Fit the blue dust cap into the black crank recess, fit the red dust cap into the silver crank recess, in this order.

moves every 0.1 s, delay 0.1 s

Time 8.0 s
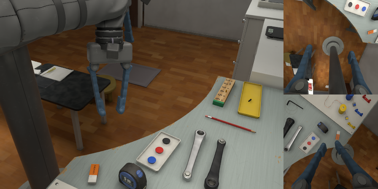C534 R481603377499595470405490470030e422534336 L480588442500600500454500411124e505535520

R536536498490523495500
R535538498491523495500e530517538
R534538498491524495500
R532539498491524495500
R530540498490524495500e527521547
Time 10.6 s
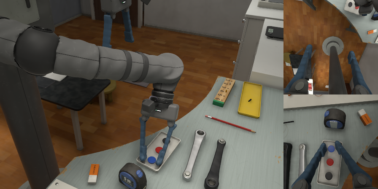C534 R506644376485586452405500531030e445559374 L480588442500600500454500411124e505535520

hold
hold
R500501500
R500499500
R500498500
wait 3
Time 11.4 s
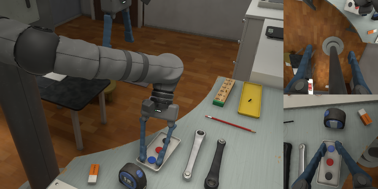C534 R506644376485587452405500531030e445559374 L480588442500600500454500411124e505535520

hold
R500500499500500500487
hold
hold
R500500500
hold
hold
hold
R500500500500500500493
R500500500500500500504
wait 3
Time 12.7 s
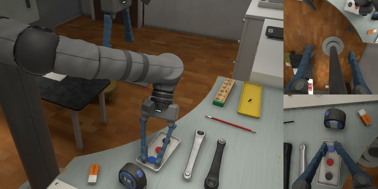C534 R506644375485587452405500531023e445558374 L480588442500600500454500411124e505535520

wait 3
R500495500
R501489500
R505482497500496500500
R511479494500490500500
R516479492500484500500
R520481490500479500500
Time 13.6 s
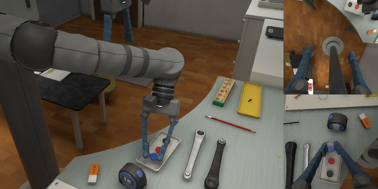C534 R508639374488587451403500525023e445555373 L480588442500600500454500411124e505535520

R522485490500476500500
R523487489500474500500
R524489488500473500500
R525490488500473500500
R525492488500473500500
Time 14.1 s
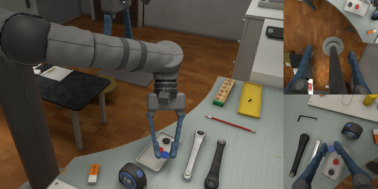C534 R517633370503586450400500493022e444550368 L480588442500600500454500411124e505535520

R525494488500474500500
R526495489500474499500
R526495489500473499500
R526496489500473499500
R526496488500473500500e491505483
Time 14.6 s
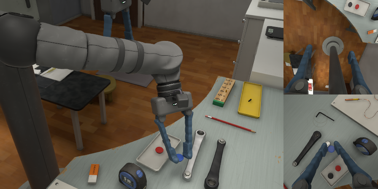C534 R528631365522586455411500455022e441548361 L480588442500600500454500411124e505535520

R526497488501473500500
R526498488500474500500
R525500488500474499500
R526500489500473499500
R526500488500473499500
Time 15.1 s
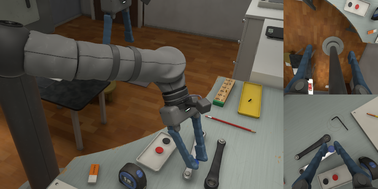C534 R537630361535587464429500429022e439550357 L480588442500600500454500411124e505535520

R526501488500474499500
R525503489500480499500
R523504489500487499500
R517503491
R510502495
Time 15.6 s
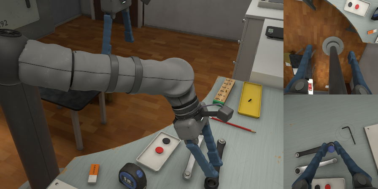C534 R546631357544587476452500412022e438554356 L480588442500600500454500411124e505535520

hold
R501500499500500500500
hold
R500500500
hold
R500501500
R501506500
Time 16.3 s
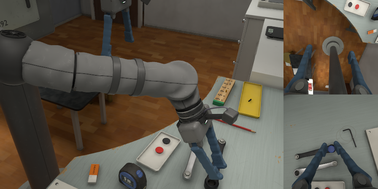C534 R548631356544587476453500412022e439555358 L480588442500600500454500411124e505535520

R501513500
R501517500
R501518501
R500516500
R500513500
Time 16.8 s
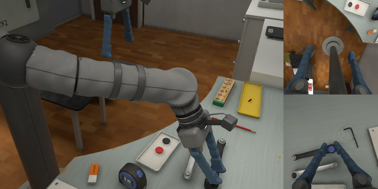C534 R548636356544587476453500412022e439558360 L480588442500600500454500411124e505535520

R500510500
R500509500
R500509500
R500509500
R500510500
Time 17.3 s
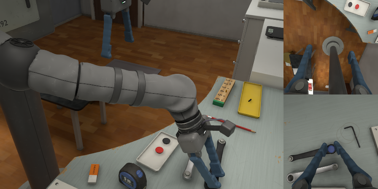C534 R548640356544586476453500412022e440560361 L480588442500600500454500411124e505535520

R500511500
R500511500
R500510500
R500506500
R500503500
R500502500
hold
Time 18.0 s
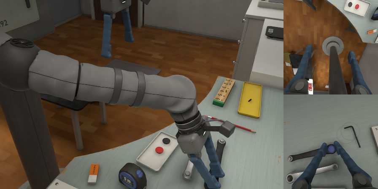C534 R548640356544587476453500412022e440561362 L480588442500600500454500411124e505535520

hold
hold
R500502500500500500510
R500502500500500500506
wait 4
R501499500
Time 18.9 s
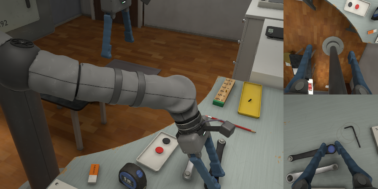C534 R548640356544586476453500412029e440561361 L480588442500600500454500411124e505535520

R502493499
R502490499
hold
hold
hold
hold
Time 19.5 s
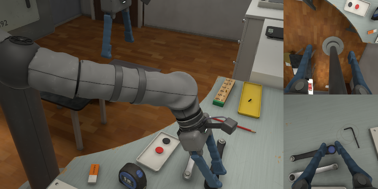C534 R549638356544587476453500412028e440559361 L480588442500600500454500411124e505535520

R500499500500500500472
hold
hold
R500500500
hold
hold
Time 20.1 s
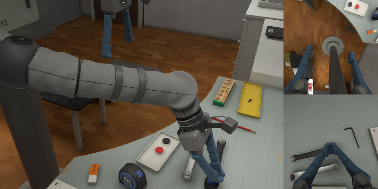C534 R549638356544587476453500412000e440559361 L480588442500600500454500411124e505535520

R500502500
R500510500
R500518500
R500520500
R500517500
hold
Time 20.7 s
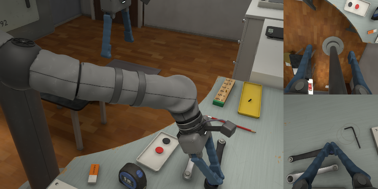C534 R549640356545586476453500412000e440561362 L480588442500600500454500411124e505535520

hold
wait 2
R503518498
R505520497
R506521497
hold
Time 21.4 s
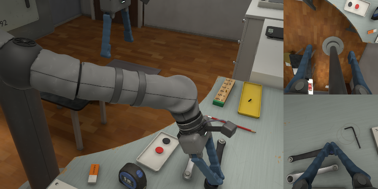C534 R549640356544587477453500412000e441561364 L480588442500600500454500411124e505535520

R503521497
hold
hold
R499520499
R496520501
R493520502
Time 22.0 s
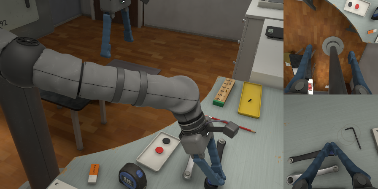C534 R550640355544587476453500412000e441562365 L480588442500600500454500411124e505535520

R491521504
R490521504
hold
hold
hold
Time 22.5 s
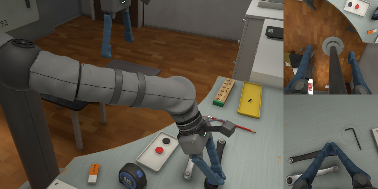C534 R550640355547585475453500412000e440561362 L480588442500600500454500411124e505535520

hold
R495509502
R498498501
R497495502
R495494502
R496494501
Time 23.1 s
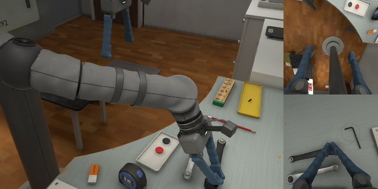C534 R549640356544586476453500412000e440560363 L480588442500600500454500411124e505535520

R497497500
R498507501
R499515501
R498519501
R497519501
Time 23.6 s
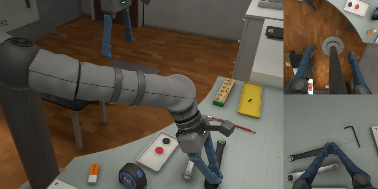C534 R548640356545586476453500412000e440560361 L480588442500600500454500411124e505535520

R497519501
hold
hold
R495521502
R493522503
R492523504
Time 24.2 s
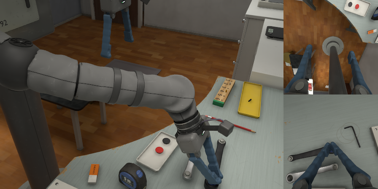C534 R548640356545586476453500412000e439560361 L480588442500600500454500411124e505535520

R491523505
hold
hold
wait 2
R495511503
R498500501
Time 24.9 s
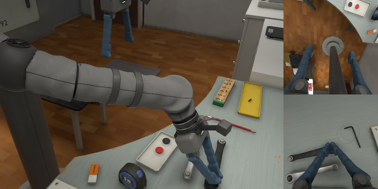C534 R548640356547585475453500412000e439560360 L480588442500600500454500411124e505535520

R498496501
R497495502
R498495501
R499497500
R500506500
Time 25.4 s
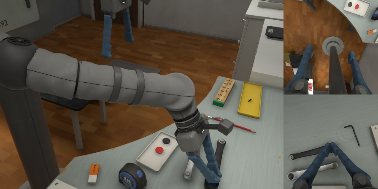C534 R547639357544587476453500412000e439559360 L480588442500600500454500411124e505535520

R500515500
R500519500
R500520500
R500523500
R500525500
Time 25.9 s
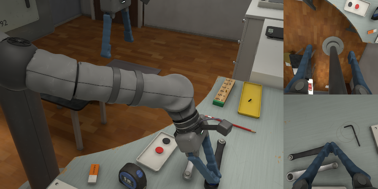C534 R547640357545586476453500412000e439560360 L480588442500600500454500411124e505535520

R500525500
hold
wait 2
R500506500
R498490501500500501524e497495493
R491480509e493486482
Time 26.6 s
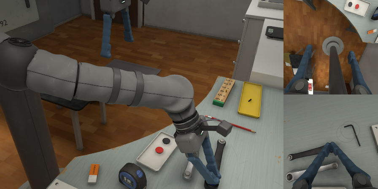C534 R547640357544586476453500412000e439560361 L480588442500600500454500411124e505535520

R481472519e489478473
R467471531500500499500
R456479541
R447488548
R444495551
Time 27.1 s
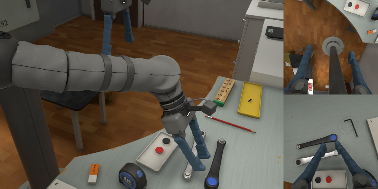C534 R535632368545586476453500412030e434551349 L480588442500600500454500411124e505535520

R446505549
R451511545
R460516536
R471517527
R483513516
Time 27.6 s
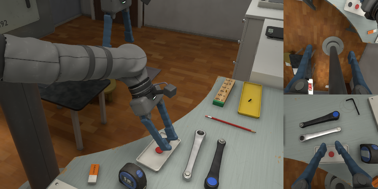C534 R519634384545586476453500412030e432548346 L480588442500600500454500411124e505535520

R491508508
hold
hold
hold
hold
R500507501
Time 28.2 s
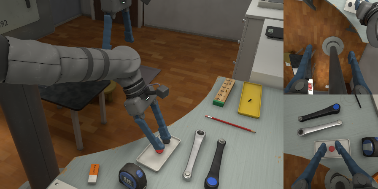C534 R515637386544586476453500412030e432549347 L480588442500600500454500411124e505535520

R500513501
R500517501
R500517500
R500514499
R500511500e499511500
